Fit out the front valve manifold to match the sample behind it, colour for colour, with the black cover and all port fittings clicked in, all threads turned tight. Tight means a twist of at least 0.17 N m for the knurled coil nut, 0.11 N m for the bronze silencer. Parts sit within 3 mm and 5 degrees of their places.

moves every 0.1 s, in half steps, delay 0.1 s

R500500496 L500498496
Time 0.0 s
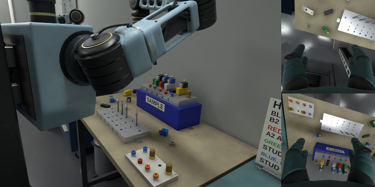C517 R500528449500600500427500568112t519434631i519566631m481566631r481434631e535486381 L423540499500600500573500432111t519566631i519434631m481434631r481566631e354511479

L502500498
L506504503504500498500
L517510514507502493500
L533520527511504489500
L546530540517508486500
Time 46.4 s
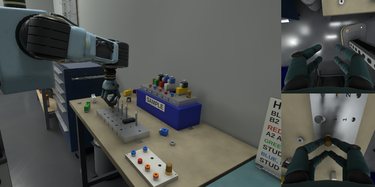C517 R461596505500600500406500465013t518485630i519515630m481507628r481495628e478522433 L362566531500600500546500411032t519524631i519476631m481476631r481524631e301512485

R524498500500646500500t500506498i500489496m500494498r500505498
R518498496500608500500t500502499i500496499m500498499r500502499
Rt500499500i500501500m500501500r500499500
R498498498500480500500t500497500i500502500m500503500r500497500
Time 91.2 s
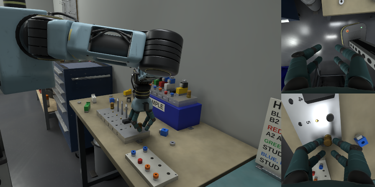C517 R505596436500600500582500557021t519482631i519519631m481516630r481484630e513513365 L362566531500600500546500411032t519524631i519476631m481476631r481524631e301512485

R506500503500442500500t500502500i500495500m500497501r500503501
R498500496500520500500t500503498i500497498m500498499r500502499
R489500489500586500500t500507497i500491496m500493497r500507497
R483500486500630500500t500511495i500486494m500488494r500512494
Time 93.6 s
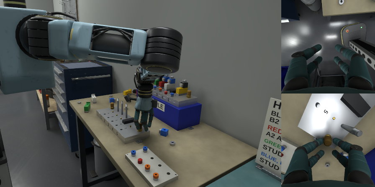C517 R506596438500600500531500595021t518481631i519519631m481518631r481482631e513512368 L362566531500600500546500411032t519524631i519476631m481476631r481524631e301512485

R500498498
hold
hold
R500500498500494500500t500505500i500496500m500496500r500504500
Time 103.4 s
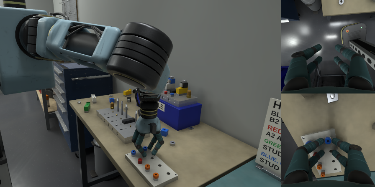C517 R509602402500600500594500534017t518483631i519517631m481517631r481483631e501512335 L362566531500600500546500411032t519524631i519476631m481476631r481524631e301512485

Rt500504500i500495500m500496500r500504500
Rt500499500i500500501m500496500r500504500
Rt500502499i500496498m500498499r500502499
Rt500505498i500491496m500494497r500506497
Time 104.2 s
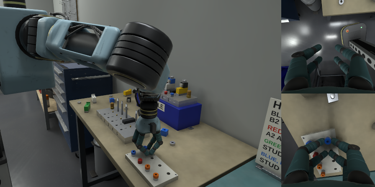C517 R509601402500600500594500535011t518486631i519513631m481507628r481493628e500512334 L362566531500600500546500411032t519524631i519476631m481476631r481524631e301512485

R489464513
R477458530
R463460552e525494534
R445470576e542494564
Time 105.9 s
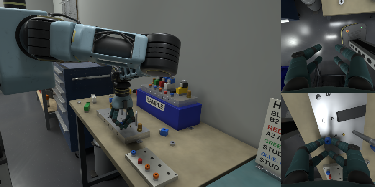C517 R483595437500600500594500535011t518486631i519513631m481507628r481493628e513515372 L362566531500600500546500411032t519524631i519476631m481476631r481524631e301513485

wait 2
R500500496
R502502496500500502500
R500504496
R500506496
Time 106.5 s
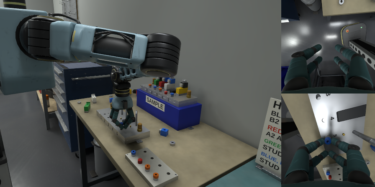C517 R483596437500600500594500535011t518486631i519513631m481507628r481493628e513515371 L362566531500600500546500411032t519524631i519476631m481476631r481524631e301513485

R500508496
R500508498
hold
hold
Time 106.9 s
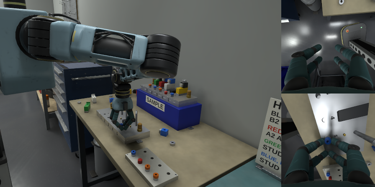C517 R483597437499600500594501535011t518486631i519513631m481507628r481493628e513516372 L362566531500600500546500411032t519524631i519476631m481476631r481524631e301513485

hold
R500502498t500508497i500489496m500496499r500504499
R500506498t500516493i500477489m500484492r500516492
R500508496t500524487i500465478m500473482r500527482
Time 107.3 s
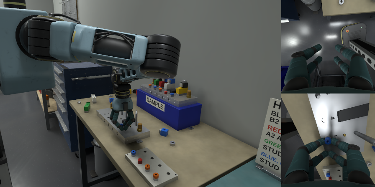C517 R483597437499600500594501535011t518486630i519513631m481506628r481494628e513516372 L362566531500600500546500411032t519524631i519476631m481476631r481524631e301513485

R500510496t500525486i500463475m500473480r500527480
R500514498m500473480r500527480
R500516498i500463475
R500518498
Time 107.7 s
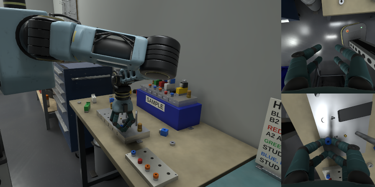C517 R483599437500600500594500535009t518488629i519513630m481505627r481495627e513517372 L362566531500600500546500411032t519524631i519476631m481476631r481524631e301512485

R500522498
hold
hold
R502510496
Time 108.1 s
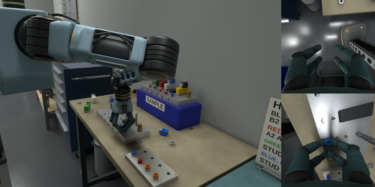C517 R483600437500600502594500535008t518488629i519513630m481505627r481495627e513517372 L362566531500600500546500411032t519524631i519476631m481476631r481524631e301512485

R502502498
R502496498
R502490498
hold
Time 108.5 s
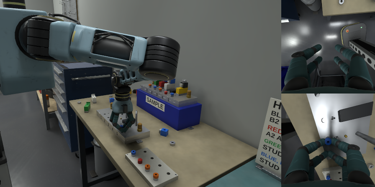C517 R483599437499600501594500535009t518488629i519513630m481505627r481495627e513517371 L362566531500600500546500411032t519524631i519476631m481476631r481524631e301513485

R500492498
hold
R500494498
hold
hold
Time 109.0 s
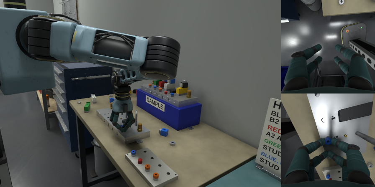C517 R483599437500600500594500535009t518488630i519513630m481505627r481495627e513517372 L362566531500600500546500411032t519524631i519476631m481476631r481524631e301513485

R500494498t500513494i500480490m500485491r500515491
R500492498t500501500i500501500m500501500r500501500
Rt500498500i500502500m500502500r500498500
R502492496t500496500i500504500m500504500r500496500
R505492485500506500500r500496500
R509490469500516500500
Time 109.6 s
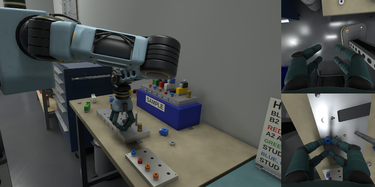C517 R483598437500600500594500535015t518484630i519516631m481508628r481493628e513517372 L362566531500600500546500411032t519524631i519476631m481476631r481524631e301512485

R518484438500532500500i500502500m500506501r500494501
R527480405500548500500t500498500i500502500m500508502r500492502
R536482376500564500500t501498500i500502500m500508502r500492502
R540488359500574500500t501498501m500506502r500494502
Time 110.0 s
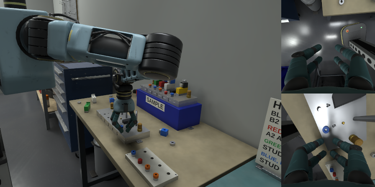C517 R487595426500600500599500515021t518482630i519519631m481515629r481485629e510514354 L362566531500600500546500411032t519524631i519476631m481476631r481524631e301513485

R544496351498582500500
R546502351498582500500r500498501
R543508361498578500500
R538508378498568500500
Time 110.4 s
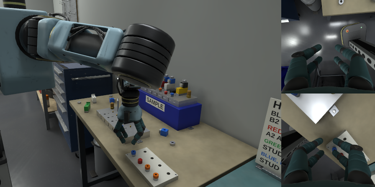C517 R495594402499600501595501470023t519480631i519520631m481519630r481481631e495511328 L362566531500600500546500411032t519524631i519476631m481476631r481524631e301513485

R529508407498552498500
R520504436498536498500m500501501
R511502465
R504502483498508500500
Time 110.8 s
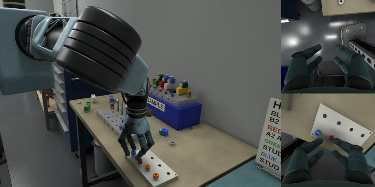C517 R500596387500600501582501443023t519480631i519520631m481520631r481481631e485508319 L362566531500600500546500411032t519524631i519476631m481476631r481524631e301512485

hold
R500500498
hold
hold
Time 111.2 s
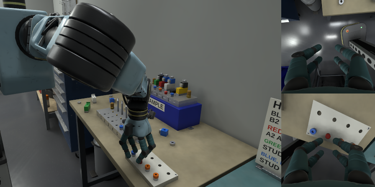C517 R500596386500600500581500442023t519480631i519520631m481520631r481481631e485508319 L362566531500600500546500411032t519524631i519476631m481476631r481524631e301512485

hold
hold
R498500500
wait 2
R500500500
hold
R500500500
hold
R500504500
R500512500
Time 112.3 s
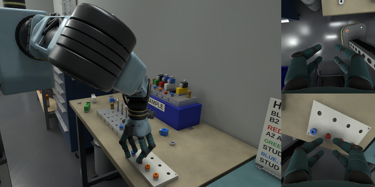C517 R500596386500600500581500442023t519480631i519520631m481520631r481481631e485508319 L362566531500600500546500411032t519524631i519476631m481476631r481524631e301512485

R500522500
R500532500
R500532500
R500528498
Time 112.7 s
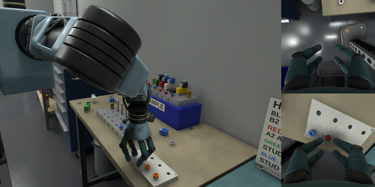C517 R500600386500600500581500442023t519480631i519520631m481520631r481481631e488509321 L362566531500600500546500411032t519524631i519476631m481476631r481524631e301513485

R500518498t500505500i500496500m500494500r500504500
R498510498
R498506500t500505500i500496500m500494500r500505500
Rt500505500i500496500m500495500r500505500
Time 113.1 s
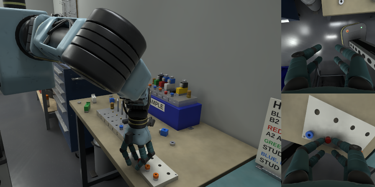C517 R500603386500600500581500442015t519485631i519516631m481515631r481484631e489509322 L362566531500600500546500411032t519524631i519476631m481476631r481524631e301512485

Ri500496500r500504500
R500500498t500502499i500496499m500496498r500503499
Rt500504497i500491496m500492496r500506497
R500496498
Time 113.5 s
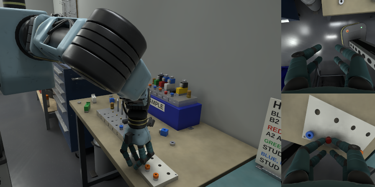C517 R500603386500600500581500442012t519486631i519515631m481509630r481489630e489509322 L362566531500600500546500411032t519524631i519476631m481476631r481524631e301512485

R500492500t500506498i500491497m500494498r500506498
R500486500
R498478504
R495466511
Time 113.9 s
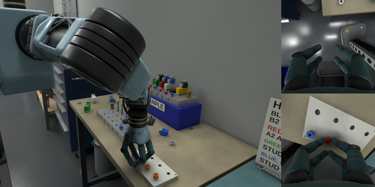C517 R500601387500600500581500442012t519487631i519515631m481506629r481492629e488509321 L362566531500600500546500411032t519524631i519476631m481476631r481524631e301512485

R487452527
R477444552
R464444580
R452454607
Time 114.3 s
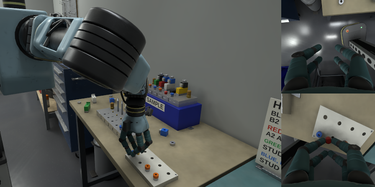C517 R497593394500600500581500442011t519487631i519515631m481506629r481492629e491509323 L362566531500600500546500411032t519524631i519476631m481476631r481524631e301512485

R446468624e598516615
R441484632e601512645
R441492634e590506660
R439498635
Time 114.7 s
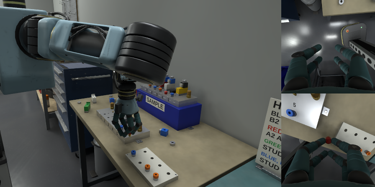C517 R487589416500600499581500442011t519487631i519515631m481506629r481492629e507512346 L362566531500600500546500411032t519524631i519476631m481476631r481524631e301512485

R439500635
R438502631
R443514618
R453528599
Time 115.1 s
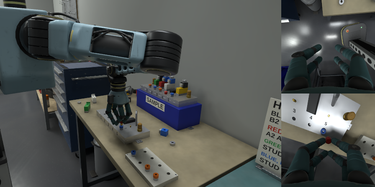C517 R477589438500600499581499442011t519487631i519515631m481506629r481492629e513515374 L362566531500600500546500411032t519524631i519476631m481476631r481524631e301512485

R467538572
R480536544
R490528521
hold
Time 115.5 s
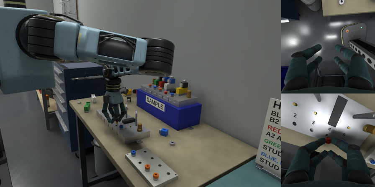C517 R473595448500600499581499442011t519487631i519515631m481506629r481492629e512518385 L362566531500600500546500411032t519524631i519476631m481476631r481524631e301512485

hold
hold
hold
hold
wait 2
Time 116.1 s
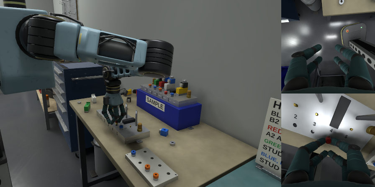C517 R472596448500600500581500442011t519487631i519515631m481506629r481492629e511519386 L362566531500600500546500411032t519524631i519476631m481476631r481524631e301512485

R502500496
hold
hold
R500498496
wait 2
R498500498
R498502498502500498500
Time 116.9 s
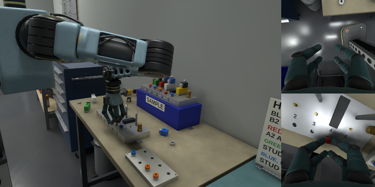C517 R473596448500600500581500442011t519487631i519515631m481506629r481492629e512519386 L362566531500600500546500411032t519524631i519476631m481476631r481524631e301512485

R498506498t500505499i500490496r500502499
R498506498
R500506498
R500506498
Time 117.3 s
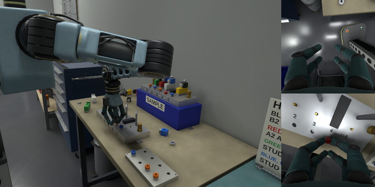C517 R472597448501600501581500442011t519487631i519514631m481506629r481492629e511520386 L362566531500600500546500411032t519524631i519476631m481476631r481524631e301512485

hold
hold
hold
R500502496t500508496i500487495m500494497r500506497
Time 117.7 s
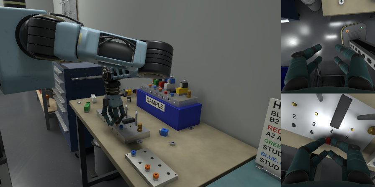C517 R472597448501600501581500442011t519487631i519514630m481506629r481492629e511520386 L362566531500600500546500411032t519524631i519476631m481476631r481524631e301512485

R500504496t500517492i500475488m500482490r500518490
R500508498t500526485i500463476m500470478r500530479
R500512498t500526485i500461473m500469476r500531477
R500516498i500461472
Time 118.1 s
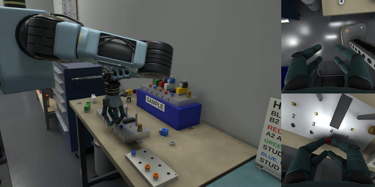C517 R472598448501600501581500442009t519489630i519514630m481504628r481494628e511520386 L362566531500600500546500411032t519524631i519476631m481476631r481524631e301512485

R500520496
R500522496
R500520496
R500514496
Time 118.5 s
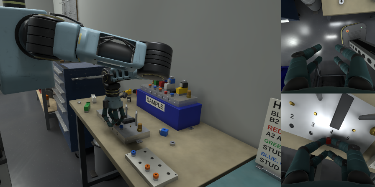C517 R472600448501600502581500442008t519489630i519513630m481503628r481494628e511521386 L362566531500600500546500411032t519524631i519476631m481476631r481524631e301512485

R500504498t500520490i500469482m500476484r500525484
R500496498t500507497i500489495m500491495r500509495
R500496498t500499500i500501500m500501500r500499500
R500494498t500497500i500503500m500503500r500497500
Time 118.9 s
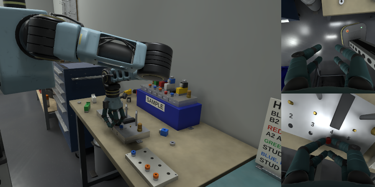C517 R472600448501600501581500442011t519487630i519515630m481505628r481493629e511521386 L362566531500600500546500411032t519524631i519476631m481476631r481524631e301512485

R500492498t500497500i500503500m500503500r500497500
R500488496
R500482496t500502501i500496501m500501503r500499503
R500480496i500497501m500501503
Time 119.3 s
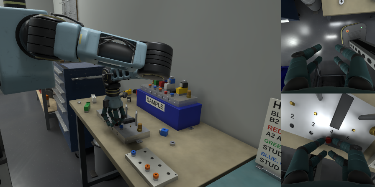C517 R472598448501600501581500442016t519485630i519517631m481508629r481490629e511521386 L362566531500600500546500411032t519524631i519476631m481476631r481524631e301512485

R500480498t500503501i500496500m500500502r500501502
R500486498t500504501i500495500m500496501r500504501
R500490498t500505500i500495500m500496500r500505500
R500496498t500506500i500495500r500505500
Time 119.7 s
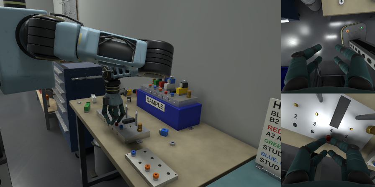C517 R472596448501600501581500442005t519490631i519512631m481506631r481492632e512520386 L362566531500600500546500411032t519524631i519476631m481476631r481524631e301512485

R500500498t500506500i500495500
R500508498i500495500
R500512498t500501500i500499500m500497499r500504499e499500506
R500516498t500510495i500485493m500484492r500517492
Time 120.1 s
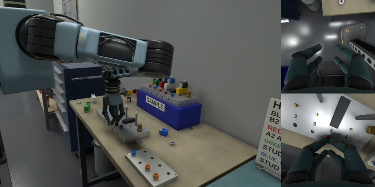C517 R472597448501600501581500442000t519494632i519508632m481506632r481493632e511520386 L362566531500600500546500411032t519524631i519476631m481476631r481524631e301512485

R500516498t500506497i500492496m500491496r500510495
Rt500506497i500491496m500489495r500511495
R502512496
R502502496t500502499i500494498m500494497r500506497
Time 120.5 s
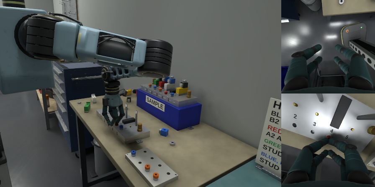C517 R472597448502600501581500442000t519495631i519509631m481506632r481494632e511519386 L362566531500600500546500411032t519524631i519476631m481476631r481524631e301512485

R502494496t500496499i500501499m500502498r500498498
R502492496t500491500i500506500m500508499r500492499
R500492496m500508500
hold
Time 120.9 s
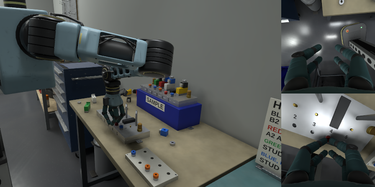C517 R472596448501600501581500442008t519488631i519512631m481511631r481489631e512519386 L362566531500600500546500411032t519524631i519476631m481476631r481524631e301512485

Rr500497500
hold
hold
R505494489500494500500t500493500i500506500m500507500r500493500
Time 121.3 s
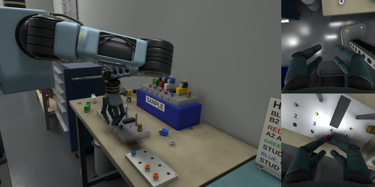C517 R472596448501600501581500442012t519486631i519514631m481514631r481486631e512519386 L362566531500600500546500411032t519524631i519476631m481476631r481524631e301512485

R512488475500488500500
R521478450500474500500i500505500m500505500r500495500
R533470424500460500500
R546472399498442500500
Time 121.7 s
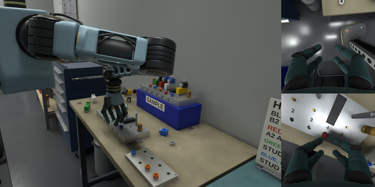C517 R475593442501600501588500453024t519479631i519520631m481520631r481480631e513516378 L362566531500600500546500411032t519524631i519476631m481476631r481524631e301512485

R557480380498430500500
R562492369498424500500
R565502367498422500500
R563510367498420500500
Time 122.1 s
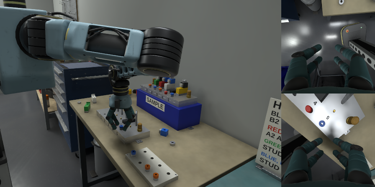C517 R484591424500600501599500487025t519479631i519520631m481520631r481479631e512512359 L362566531500600500546500411032t519524631i519476631m481476631r481524631e301512485

R564516371498420500500
R557518384498428500500
R549518401498438498500
R535516426498456498500
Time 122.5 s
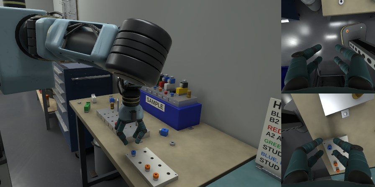C517 R496593402500600501594500535025t519479631i519520631m481520631r481479631e497510330 L362566531500600500546500411032t519524631i519476631m481476631r481524631e301512485

R523512449498470498500
R513506473498484500500
hold
hold
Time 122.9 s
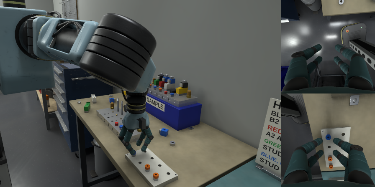C517 R499595395500600501588500547025t519479631i519520631m481520631r481479631e493510325 L362566531500600500546500411032t519524631i519476631m481476631r481524631e301512485

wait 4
R498500500
hold
hold
hold
R500508500
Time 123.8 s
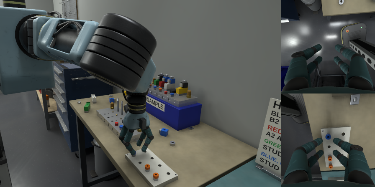C517 R499595395500600500588500547025t519479631i519520631m481520631r481479631e493510325 L362566531500600500546500411032t519524631i519476631m481476631r481524631e301512485

R500516500
R500528500
R500534498
R498532500
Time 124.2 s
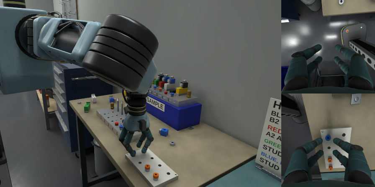C517 R499598396500600500588500547025t519479631i519520631m481520631r481479631e494510327 L362566531500600500546500411032t519524631i519476631m481476631r481524631e301512485

R498524498t500505500i500495500m500495500r500505500
R500516498
Rt500505500i500495500m500495500
Rt500505500i500495500m500495500r500505500
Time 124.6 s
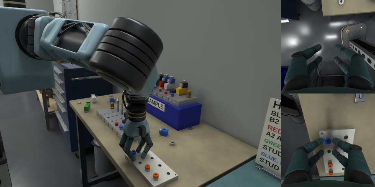C517 R499602396500600500588500547018t519483631i519517631m481517631r481483631e496511328 L362566531500600500546500411032t519524631i519476631m481476631r481524631e301512485

Rt500505500i500495500m500495500r500505500
Rt500501499i500497499m500498499r500502499
Rt500504498i500492497m500494497r500505498
R500498500t500505497i500490496m500493497r500506497
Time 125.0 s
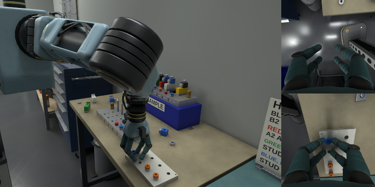C517 R499602396500600500588500547014t519485631i519515632m481512631r481487630e496511328 L362566531500600500546500411032t519524631i519476631m481476631r481524631e301512485

R500494500t500506498r500506498
R498486500
R498476500
R493456509
